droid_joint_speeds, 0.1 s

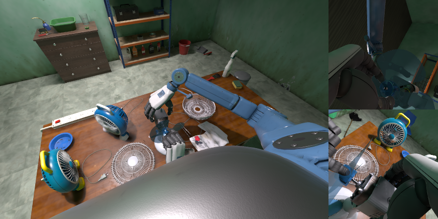R joints 29 48 -35 108 84 -78 -52, 595 -224 249, 0 1 -100, 1 100 1, 93, tips 21 9 177, 30 123 178, 5 124 178, -18 124 173, -39 126 155. L joints 21 8 -97 93 -95 -82 66, 470 -209 234, 99 6 -14, -15 53 -84, 21, tips 22 -37 177, 21 -95 178, 9 -64 89, -15 -61 79, -32 -59 72. Torso joints 566. Camera 126 -35 915, 58 -27 -77, -42 -91 0

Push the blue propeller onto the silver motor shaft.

[0.00, 0.00, 0.00, 0.01, 0.00, 0.00, 0.00, 0.32, 0.000, 0.000, 0.000, 0.000, 0.000, 0.000, 0.000, 0.000, 0.000, 0.000, 0.000, 0.000, 0.000, 0.000, 0.000, -0.05, -0.02, -0.02, -0.03, -0.09, -0.10, 0.18, 0.95, 0.000, 0.000, 0.000, 0.000, 0.000, 0.000, 0.000, 0.000, 0.000, 0.000, 0.000, 0.000, 0.000, 0.000, 0.000, 0.000]
